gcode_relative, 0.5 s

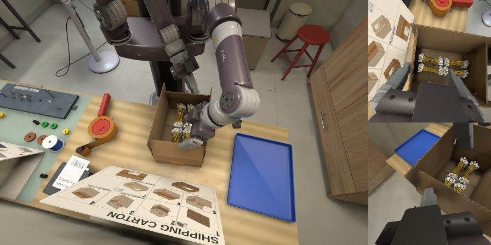R 388 152 157, 61 41 -68, 57 -82 1, 0. L 578 112 193, -12 -50 -86, -98 22 1, 94. Base. Camera 813 103 680, -48 0 -88, 3 100 -1

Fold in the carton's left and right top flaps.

T1 G91 G1 X0.0 Y0.0 Z0.0 A0.0 B0.0 C0.0 S5.0
T2 G91 G1 X-0.7 Y-5.7 Z-0.3
